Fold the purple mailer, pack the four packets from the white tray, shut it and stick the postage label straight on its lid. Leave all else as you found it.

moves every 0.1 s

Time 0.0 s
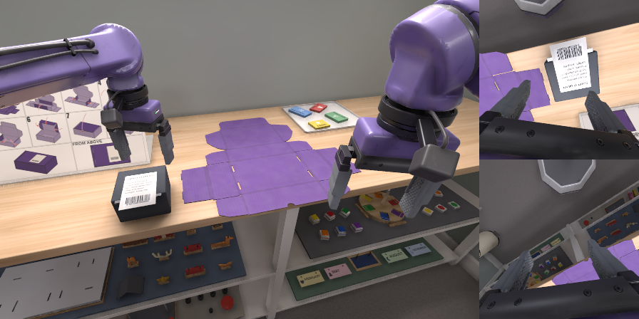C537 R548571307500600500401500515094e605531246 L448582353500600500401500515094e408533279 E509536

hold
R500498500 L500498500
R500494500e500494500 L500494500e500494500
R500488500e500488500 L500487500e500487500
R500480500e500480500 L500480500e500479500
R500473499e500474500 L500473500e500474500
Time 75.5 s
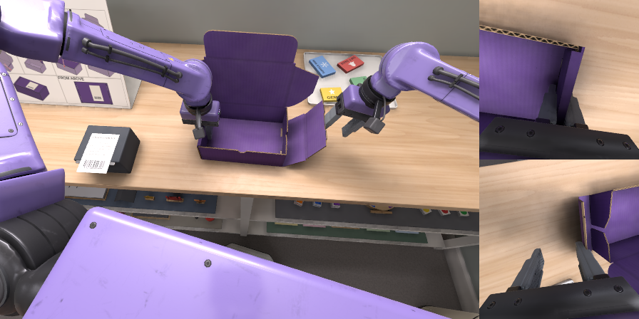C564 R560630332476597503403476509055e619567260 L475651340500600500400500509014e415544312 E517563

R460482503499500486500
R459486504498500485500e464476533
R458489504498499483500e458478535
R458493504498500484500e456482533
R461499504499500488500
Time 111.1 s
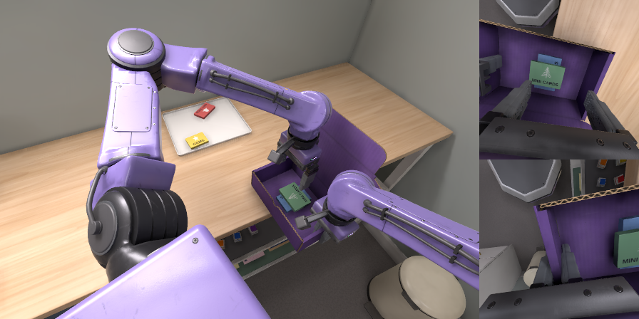C552 R554656305500600500452500588013e589568236 L534633342502600501448500586091e454558347 E553550

L454492561502490498500
L451499564503490498500
L450502565503490498500
L450505565503490498500
L450506565503489498500
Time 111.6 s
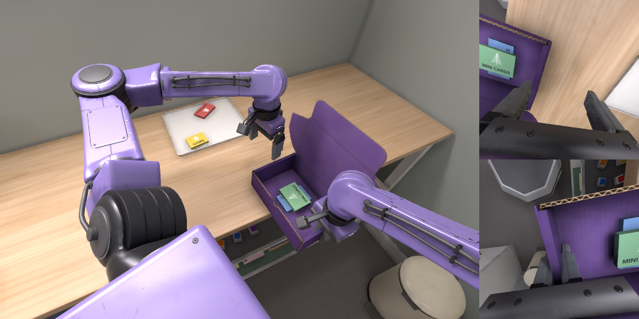C552 R554656305500600500452500588013e589568236 L516632366505600505438500578091e434572343 E553550

L449508565503489499500
L449509565503489499500
L449509565503490498500
L448509565503490498500
L448510565503489498500
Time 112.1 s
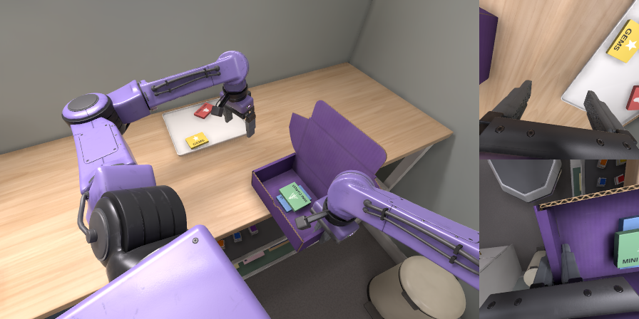C552 R554656305500600500452500588013e589568236 L500635388508599508429500570091e425584338 E553550

L448510565503489498500
L448510565504489498500
L449510565504489498500
L450510566504489498500
L451510566503489498500
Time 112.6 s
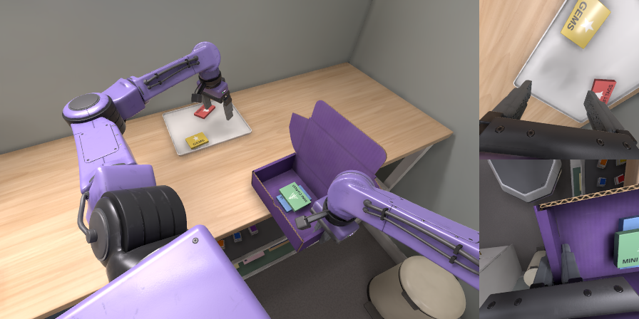C552 R554656305500600500452500588013e589568236 L479639415510599513419500558091e425584338 E553550

L451510567503490498500
L451509569504489499500
L460505560505491499500
L474501543
hold
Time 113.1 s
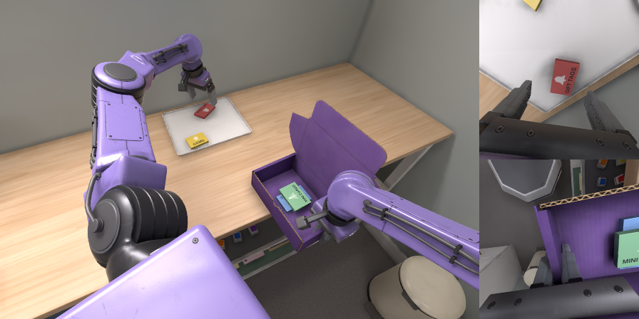C552 R554656305500600500452500588013e589568236 L464642436510598517413501549091e439572346 E553550

hold
hold
hold
hold
L501511500500500500477
L502522500
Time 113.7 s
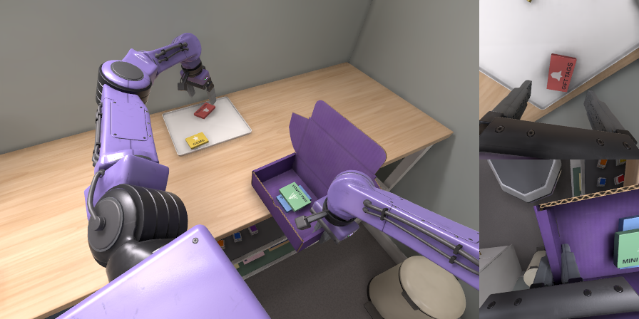C552 R554656305500600500452500588013e589568236 L463642437510598518413500549091e442572347 E553550

L502532500
L502535501
L502532502
L502527502
L501518501
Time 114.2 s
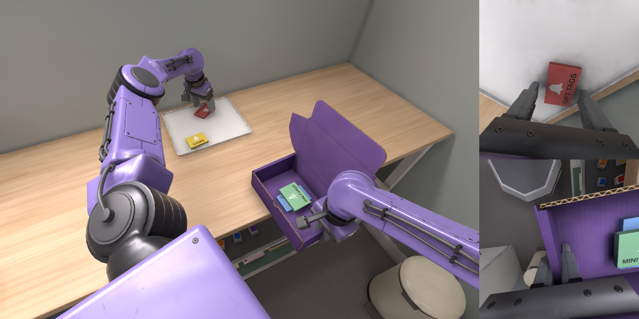C552 R554656305500600500452500588013e589568236 L464654438510598518413500549068e447575349 E553550

hold
hold
hold
hold
L501500500500500500479
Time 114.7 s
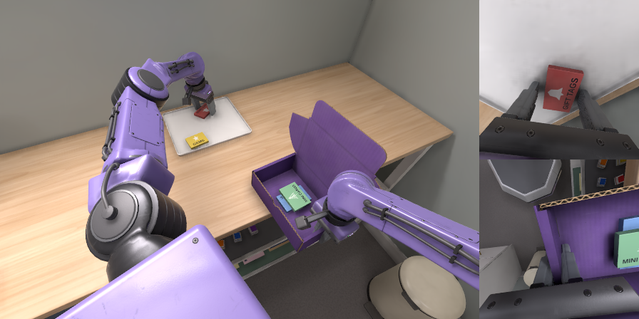C552 R554656305500600500452500588013e589568236 L464657438510598518413500549068e448577349 E553550

hold
hold
L500500500500500500496
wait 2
L506482489500501500500e475492492
L514467477500503500500e456491485
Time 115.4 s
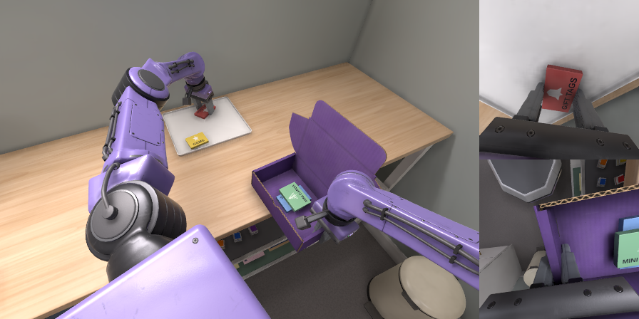C552 R554656305500600500452500588013e589568236 L464656437510598518413500549050e447576349 E553550

L526462461500506500500e441500477
L537467449500508500500
L545474442501510500500
L549477439501510500500
L549479437501510500500
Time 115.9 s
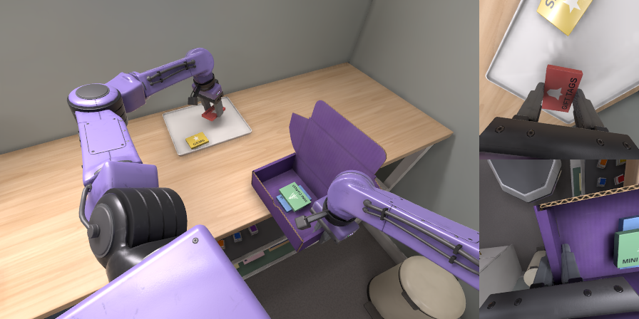C552 R554656305500600500452500588013e589568236 L475646422512598517417500556050e427581340 E553550

L548479436500510500500
L547481435500510500500
L547482434500510500500
L547484433500511500500
L548485433499511500500
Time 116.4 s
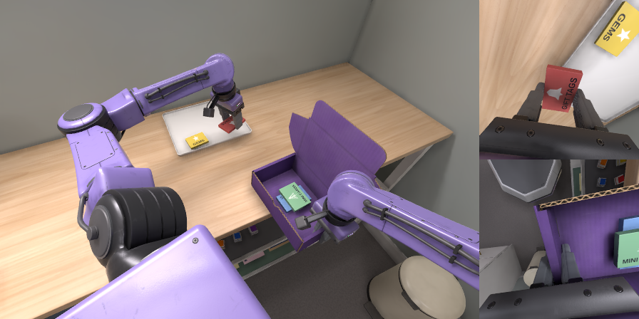C552 R554656305500600500452500588013e589568236 L496638396514598516426499567050e422588335 E553550

L547486433499511500500
L547487433499510500500
L547489432499510500500
L547490431499511500500
L547493430499511500500
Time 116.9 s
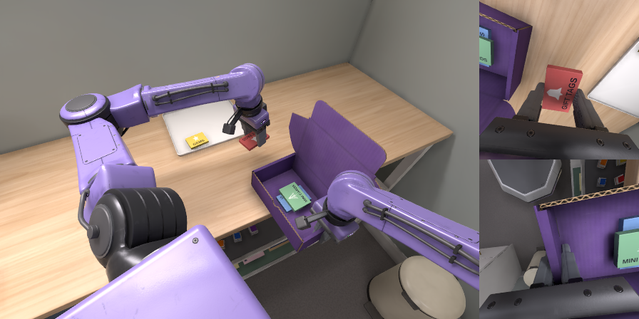C552 R554656305500600500452500588013e589568236 L512633373516598515434499576050e425583338 E553550

L546495430499511500500
L546499430499510500500
L547502431498510500500
L547509434498510500500
L545518439498510500500
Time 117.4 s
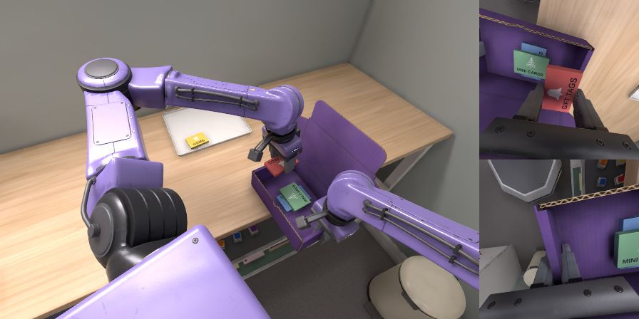C552 R554656305500600500452500588013e589568236 L532631346517598512446499584050e439567345 E553550

L535538455
L523554473499505500500
L512554487
L505543495e518510506
L502525498e510508503
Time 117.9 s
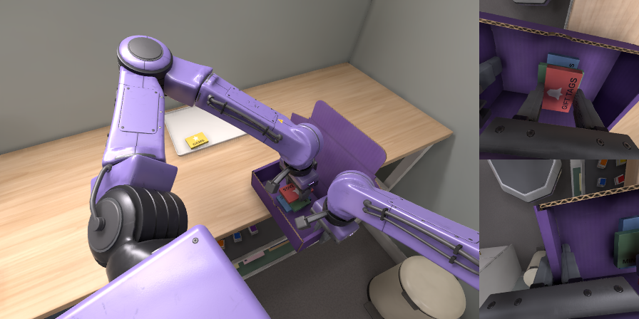C552 R554656305500600500452500588013e589568236 L541647334518598510452500588050e456562349 E553550

L500513499
hold
hold
hold
hold
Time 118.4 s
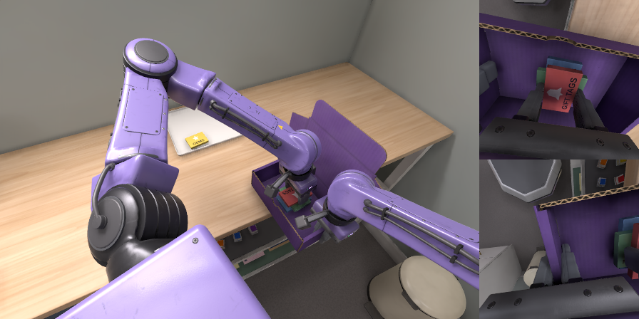C552 R554655305500600500452500588013e589568236 L541650334518598510452500588050e457563349 E553550

L500500500500500500540
hold
hold
hold
L500496500
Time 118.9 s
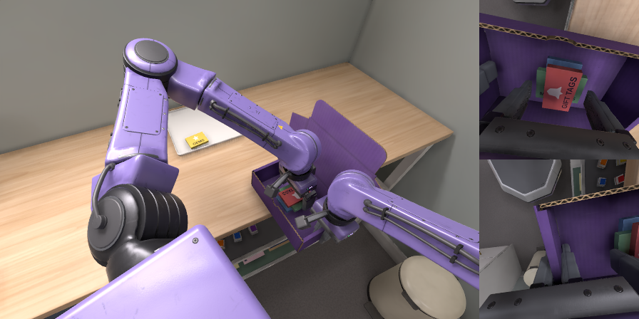C552 R554655305500600500452500588013e589568236 L541650334518598510452500588090e457563349 E553550

L499475499
L495453500500501500500
L482444510500508501500
L467450522501516502500
L452467535501525504500
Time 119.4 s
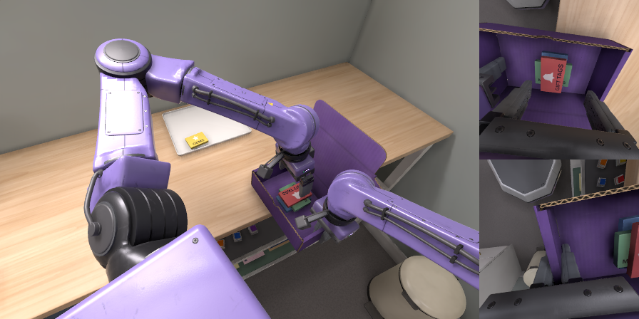C552 R554656305500600500452500588013e589568236 L537636337518598509457499590090e447562347 E553550

L442482543501532505500
L436494547501536506500
L433501549501537506500e446567469
L431505550502538506500
L430508550502537507500
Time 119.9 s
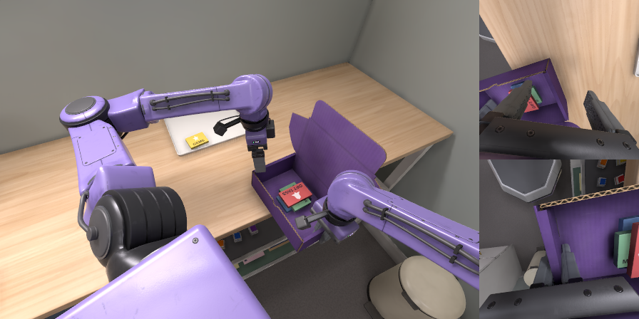C552 R554656305500600500452500588013e589568236 L512632356515599503505496600090e424585337 E553550

L429510551502537507500
L430512551502537507500
L430514551502538507500
L431515551502538507500e492526482
L431516551502538507500e496523486
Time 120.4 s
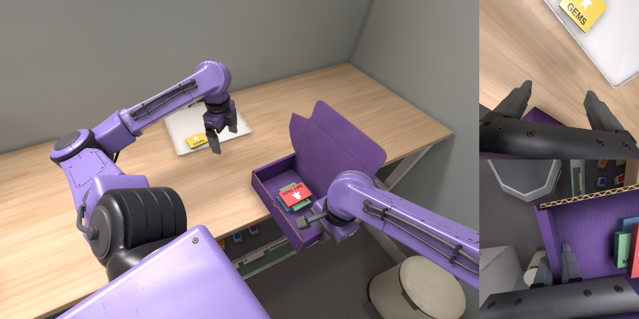C552 R554656305500600500452500588013e589568236 L486636375508600500552496585090e416599327 E553550

L432516552502537506500e501521491
L432517552502537506500e504518495
L436516550502536506500e507515499
L452512537501527505500e506510501
hold
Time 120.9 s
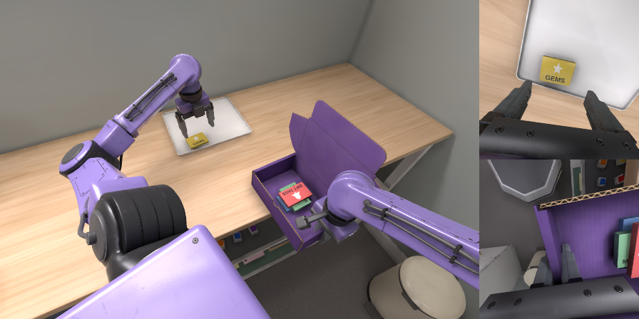C552 R554656305500600500452500588013e589568236 L463642393502600499584499554090e417606325 E553550

hold
L495501503
hold
hold
L498511501e498501497
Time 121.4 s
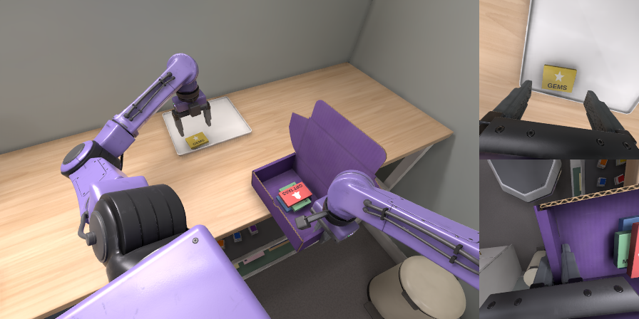C552 R554656305500600500452500588013e589568236 L461642394500600500586500551090e418606325 E553550

L497522501500498500500e497501496
L497532501
L498535501
L499533500
L500527500
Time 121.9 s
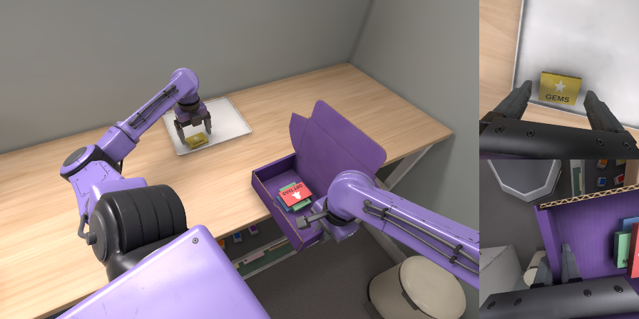C552 R554656305500600500452500588013e589568236 L460653395500600499585500553090e417608323 E553550

L500518500
hold
hold
hold
hold
hold
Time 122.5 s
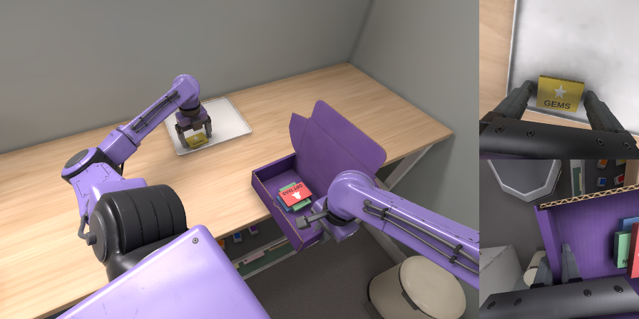C552 R554656305500600500452500588013e589568236 L460657395500600500585500553090e418609323 E553550

L500500499500500500477
hold
hold
L500500500500500500495
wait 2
L510481492500494500500e498495501
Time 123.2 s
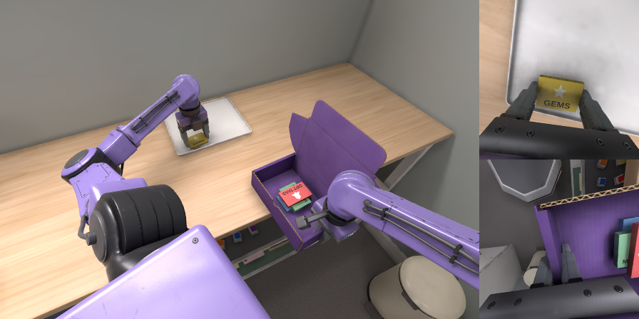C552 R554656305500600500452500588013e589568236 L460657395500600500585500553069e418609323 E553550

L522464483500488500500e495487503
L538456470501479500500e493479505
L551460459500472500500e494475508
L560465452500467500500e499470514
L565469450499464500500e503466519
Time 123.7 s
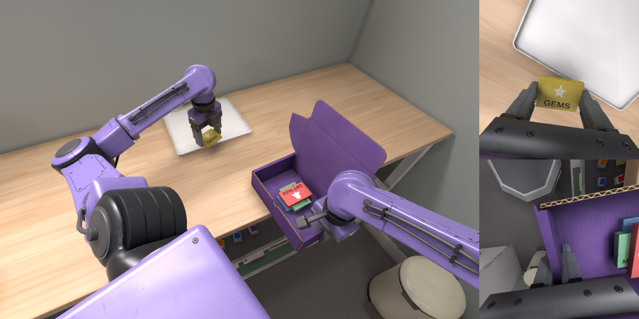C552 R554656305500600500452500588013e589568236 L474644384500600501568499573069e416603325 E553550

L566471448499463500500e508463523
L567473447499463499500e516462527
L567476445499463499500
L567480444499463499500
L567484444499463499500
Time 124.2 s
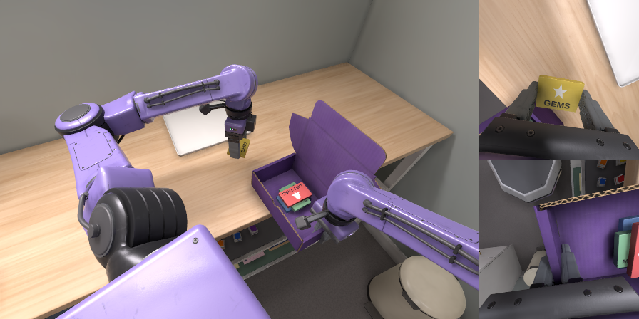C552 R554656305500600500452500588013e589568236 L501633363500600501522499598069e421588335 E553550

L568488443499463499500
L569494444499463499500
L570499444499462499500
L571504446499462499500
L569511449499464499500e581451513
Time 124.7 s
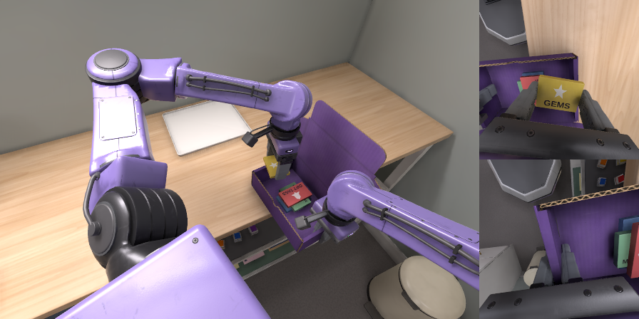C552 R554656305500600500452500588013e589568236 L525631345499600501478499597069e442566346 E553550

L556530460499471499500e572473509
L540548471499480499500e558493507
L522551484e537507506
L510541492
L504525497
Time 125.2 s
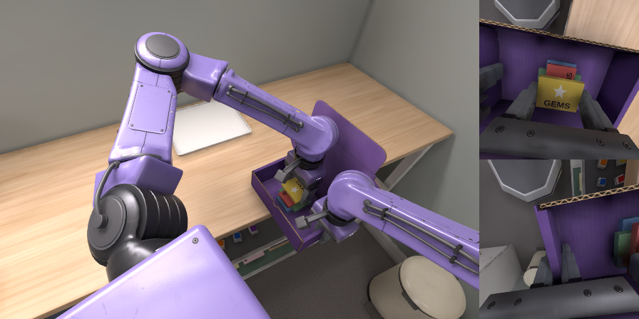C552 R554656305500600500452500588013e589568236 L540646334499600500453500588069e463560349 E553550

L501512499500499499500
hold
hold
hold
hold
L500501500500500500514
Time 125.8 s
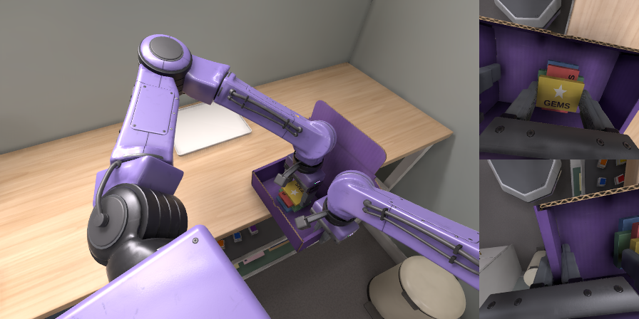C552 R554656305500600500452500588013e589568236 L540648334500600500452500588069e464561349 E553550

hold
hold
hold
L500492500
L500477500
L500463500
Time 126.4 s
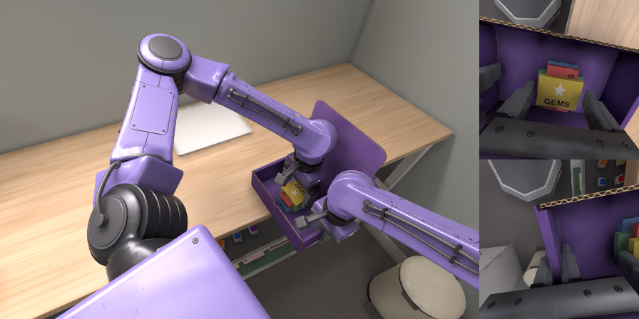C552 R554656305500600500452500588013e589568236 L540648334500600500452500588083e464561349 E553550

L500454500
R500494500 L500453499e489486495
R500482500 L500454499
R500477500 L500463499
R499480500
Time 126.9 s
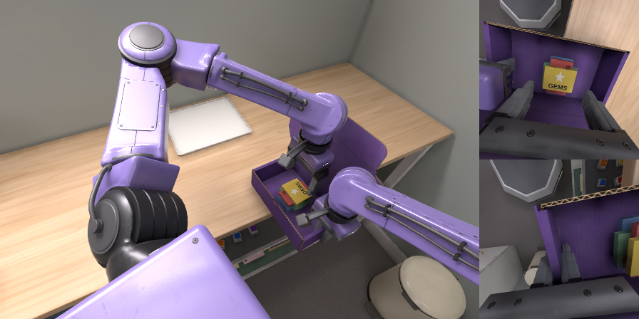C552 R554652305500600499452501588013e589566235 L540630334500600500452500588083e460555347 E553550

L500488500
hold
hold
hold
R500498500502500500500
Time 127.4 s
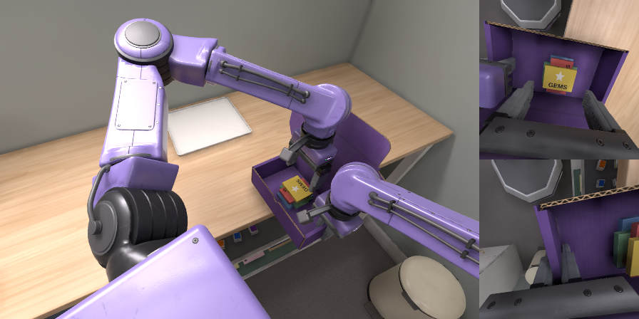C552 R554650305500600499452501588013e589565235 L540627334500600500452500588083e459554347 E553550

hold
hold
L500500499
hold
hold
B499500504
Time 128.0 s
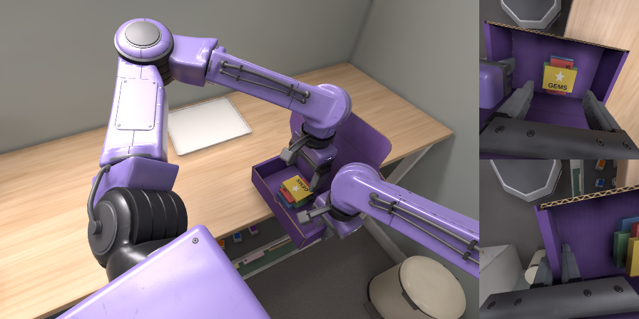C552 R554650305500600500452500588013e589564235 L540627334500600500452500588083e459554347 E553550

B498500512
B497500522
L498500500 B496500531
R498499501 B495500538
B494500546
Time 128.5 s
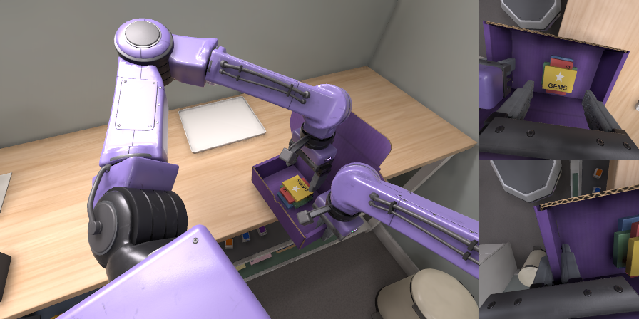C552 R554650305500600500452500588013e588564236 L540627334500600500452500588083e457554346 E553550

L499499500 B492500554
B491499561
R499499500 L498499500 B490499566
B490499571
B489499576
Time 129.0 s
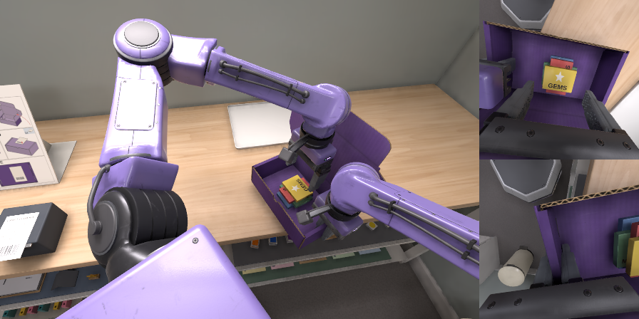C552 R554650305500600500452500588013e589564235 L540627334500600500452500588083e459554346 E553550

B489499580
R499499500501499500500 B489499583
B488499585
B488499586
R499499500 B488499586
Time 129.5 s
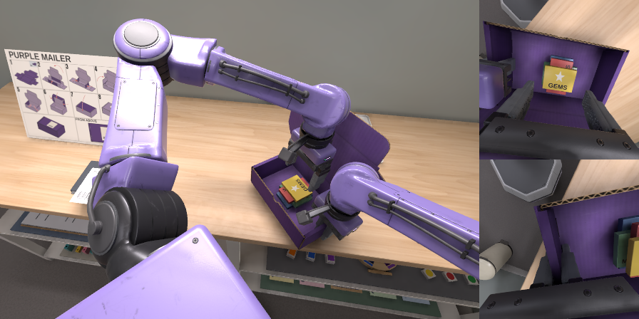C552 R554650305500600500451500587013e589564235 L540627334500600500452500588083e459554346 E553550

L499499499 B488499585
B488499584
B488499581
B489499578
L500500499 B490499573
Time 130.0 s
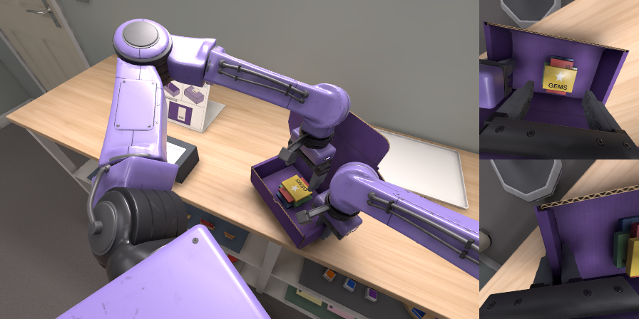C552 R554650305500600500451500587013e589564235 L540627334500600500452500588083e459554346 E553550

B491499568
B491499561
R501499499 L501500499 B492499555
B493499548
R501499499 B494499541
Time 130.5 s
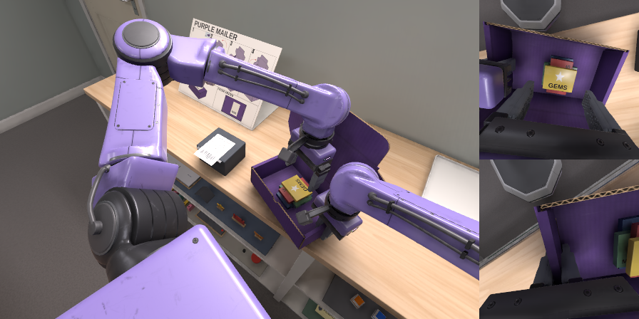C552 R554650305500600500451500587013e589564235 L540627334500600500452500588083e459554347 E553550

L502500499 B495500532
R501499500501501501500 B497500523
B498500515
R502499499 L502500499
hold
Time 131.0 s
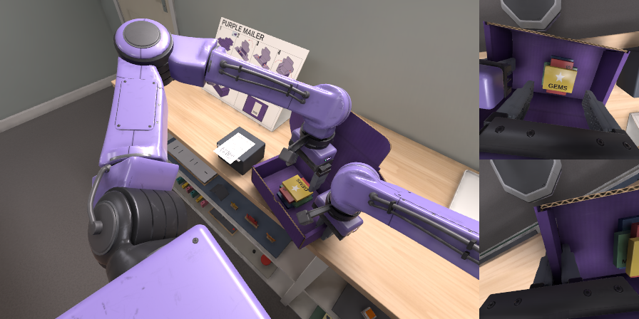C552 R554650305500600500452500588013e589564235 L540627334500600500452500588083e459554347 E553550

hold
hold
hold
hold
E492502
E469508
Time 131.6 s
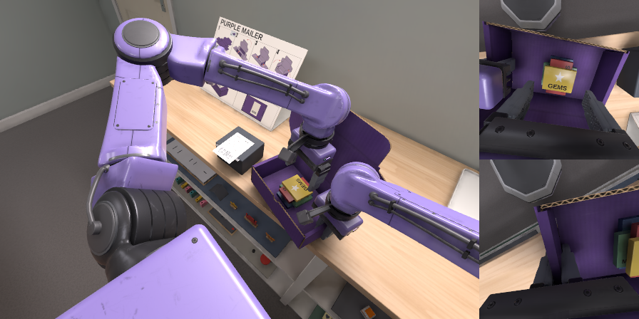C552 R553650305500600500451500587013e589564236 L539627334500600500451500587083e458554346 E552551

E436515
E404523
E387526
E389526
E412521
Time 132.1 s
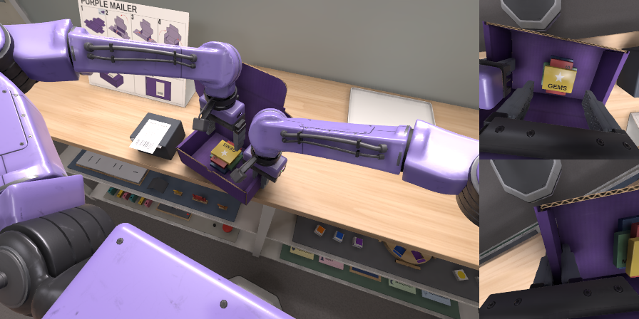C558 R510647322500600500416500554013e574561278 L484624341500600500416500554083e407551313 E524557

hold
hold
hold
hold
hold
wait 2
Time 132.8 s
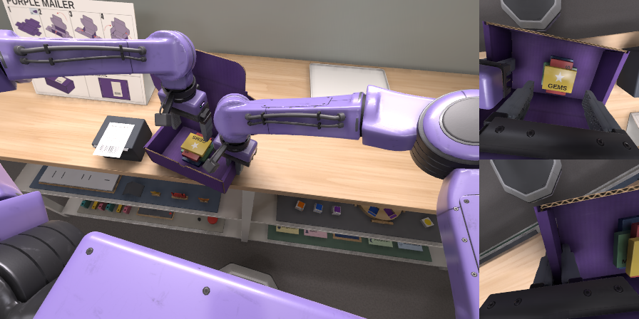C560 R497646323500600500409500542013e567561288 L469624338500600500409500542083e396550300 E516559

R518500504501498501500 L505488499494489498479
R537500508501495501500 L511476498487478495500
R554500512501493501500e542500493 L516466499482468493500
R561501513500492501500e546504491 L520461500479464491500
R562501513500492500500e545506489 L520460502479462491500
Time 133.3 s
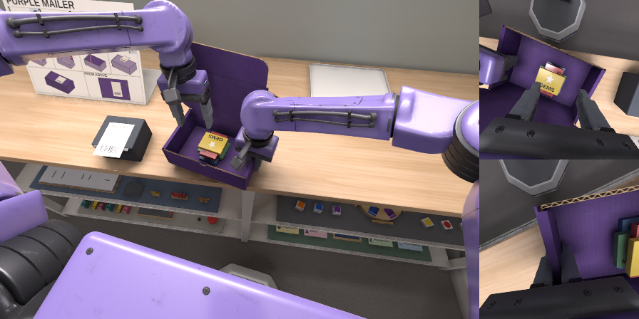C560 R512647326499600500406499535013e577560286 L473614338510598484401512510062e399547300 E516559

R561501513500492500500e542506488 L520459506479462490500
R560501513500492500500e541507486 L520460511479462489500
R561501514501492500500e540506484 L521461517479462489500
R561501514501493501500e538507483 L523465523479462488500
R562501514501493501500e535508483 L524468529480462488500
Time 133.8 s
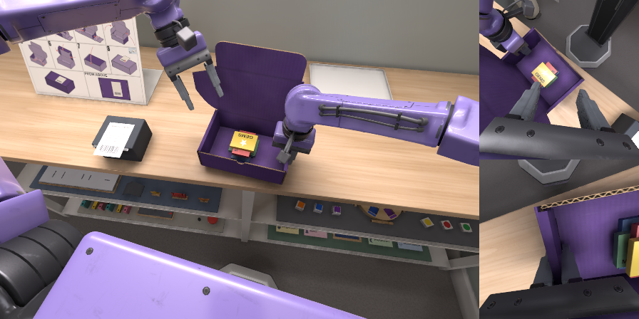C560 R536647332500600500403500525013e594563281 L481600344536588469412521457062e402543301 E516559

R561501514500492501500e533509482 L524472533480462487500
R560502514500492500500e529510483 L524476537481463487500
R557505513500492500500 L526486542481463487500
R553508512501493500500 L527497546481463486500
R538512509 L522508551481465486500
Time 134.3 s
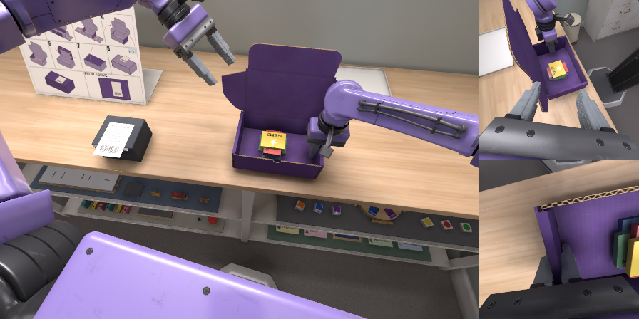C560 R558649337500600500401500514013e605566274 L491593359565571473448516416062e406545305 E516559

R522513505 L514515555481467486500e509525517
R508510502 L509516557482469486500
L506516555483471486500
L507521544487479486500
L508530531491487487500
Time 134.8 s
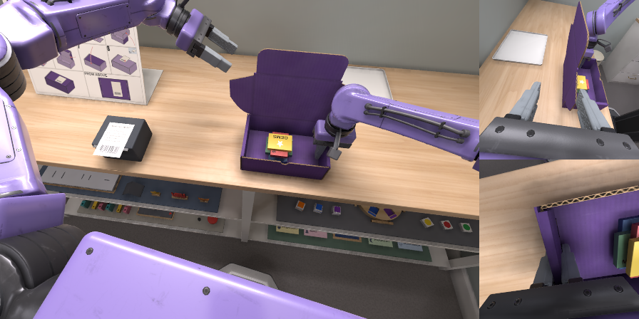C560 R561652338500600500401500513013e607568273 L495599378584553486483501401062e411554312 E516559

R500500500500500500500 L510545515496494487500
R500500500 L510555503498497487500
L507546498
L504529497
hold
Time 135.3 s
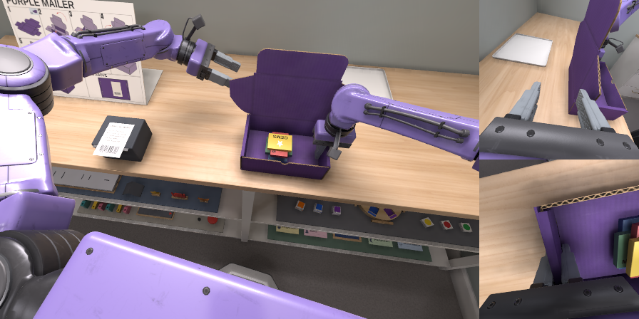C560 R561652338500600500401500513013e607568273 L498615380590541488487500401062e413566315 E516559

L501504498500500499500
hold
hold
R500504500 L496499487500499499500
R500507500 L493499475500499498500
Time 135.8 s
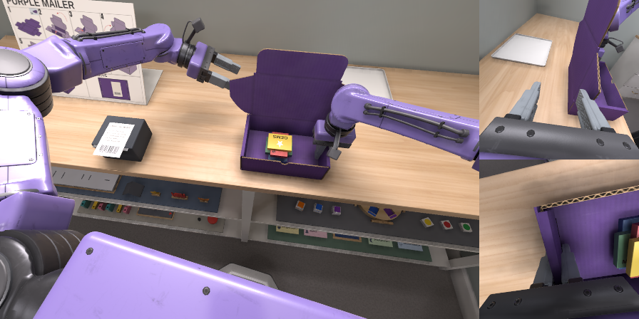C560 R561652338500600500401500513013e606568273 L498615379591540489487500401062e412566315 E516559

L493499463500499496500
L497500460499499495500
L505500462499500494500
L513498466499500494500
L521497472499501494500e490507494
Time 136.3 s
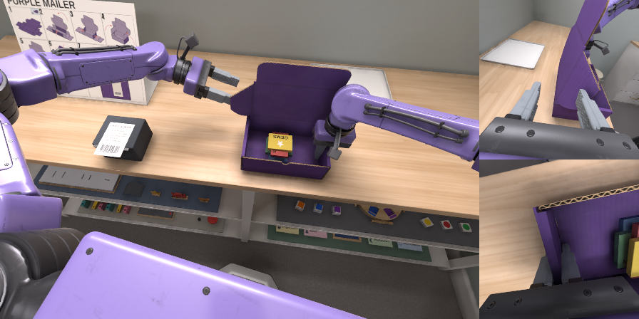C560 R561652339499600501401499512013e607569274 L498615365593534490489501401062e401565309 E516559

L528497479498501493500
L534497487498501492500
L538496492498500492500
L540497497499500494500
L540498500
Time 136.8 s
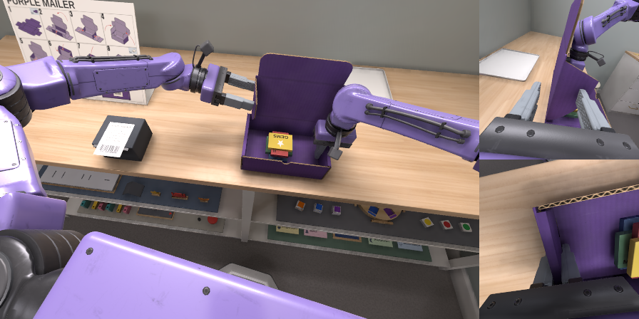C560 R561652339498600501401498513013e607569273 L511614360596525488488500401062e403568311 E516559

L530499502
hold
hold
hold
hold
